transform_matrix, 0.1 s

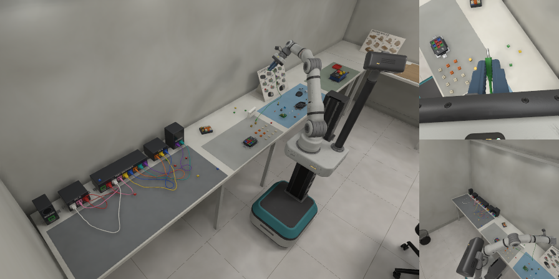R -204 -569 457, 57 -29 -77, -45 -89 0, 9. Base. Camera 1556 421 1419, -56 -50 -66, -70 71 6
matrix: 0.689 -0.453 0.565 -0.204 -0.349 -0.891 -0.290 -0.569 0.635 0.003 -0.772 0.457; gripper: 0.009
base: 0.000 0.000 0.000

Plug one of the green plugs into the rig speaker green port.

matrix: 0.597 -0.569 0.565 -0.204 -0.411 -0.822 -0.394 -0.562 0.689 0.004 -0.725 0.512; gripper: 0.000
